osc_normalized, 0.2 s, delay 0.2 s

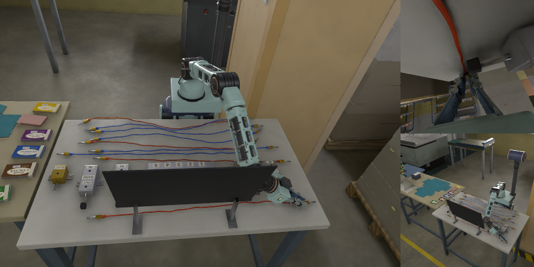R 679 376 953, 4 82 -57, -100 5 0, 11. Base. Camera 1202 -153 1809, -72 14 -68, 11 99 9

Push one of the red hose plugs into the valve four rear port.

[0.025, -0.017, 0.189, -0.019, -0.006, 0.004, 1.00, 0.000, 0.000, 0.000]
